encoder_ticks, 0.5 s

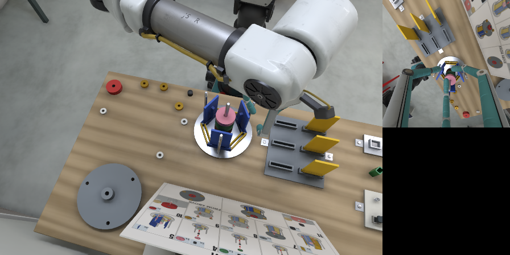R joints 104 7 -85 75 -77 101 -56, 488 119 212, -12 -1 -99, 60 -80 -6, 32, tips 0 -22 200, 19 11 199, -20 11 200. Torso joints 289. Camera 782 75 738, -37 -17 -91, -35 94 -3
3233,2125,1083,2904,1176,3201,1406,32,0,-22,200,19,11,199,-20,11,200,289

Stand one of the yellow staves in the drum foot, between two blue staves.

3223,1898,1036,2792,1124,3105,1508,32,0,-22,199,19,11,199,-20,12,200,289
